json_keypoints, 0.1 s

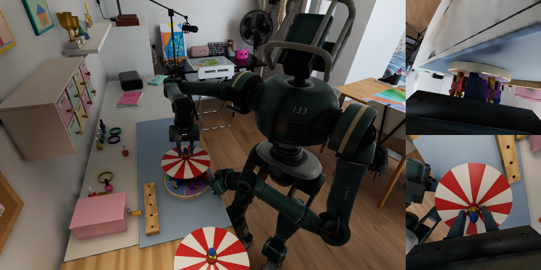R 365 -241 174, 0 0 -100, 76 -65 0, 36. L 330 -156 45, 12 -82 -56, 99 14 1, 0. Base. Camera 795 296 744, -57 -58 -58, -71 70 -1
{"right": {"points": [365.2, -240.6, 293.7, 344.0, -222.6, 173.7, 386.4, -259.0, 173.7]}, "left": {"points": [314.7, -57.7, 111.8, 339.5, -154.9, 45.0, 319.7, -157.7, 44.8]}, "base": [0.0, 0.0, 0.000]}

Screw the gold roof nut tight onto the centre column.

{"right": {"points": [365.8, -241.2, 293.5, 344.6, -223.1, 173.5, 386.9, -259.6, 173.5]}, "left": {"points": [315.2, -57.9, 106.9, 339.7, -153.8, 38.2, 319.9, -156.6, 38.0]}}
